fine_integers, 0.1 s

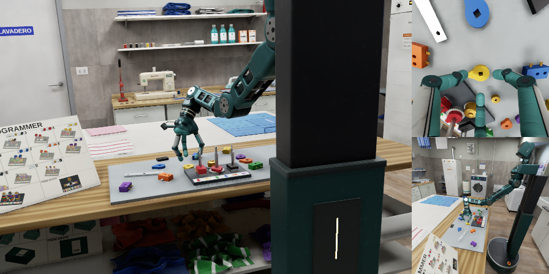R 538 227 64, 0 0 -100, 56 -83 0, 55, tips 0 -35 152, 31 18 152, -31 18 152. Base. Camera -853 415 473, 96 -18 -23, -20 -98 -5
53771,22734,6356,30028,9114,-16,5465,0,-3528,15184,3089,1783,15241,-3111,1796,15219,0,0,0

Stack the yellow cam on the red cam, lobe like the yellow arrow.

53808,22694,5886,30028,9140,41,5425,0,-3535,15182,3084,1807,15235,-3107,1820,15213,0,0,2
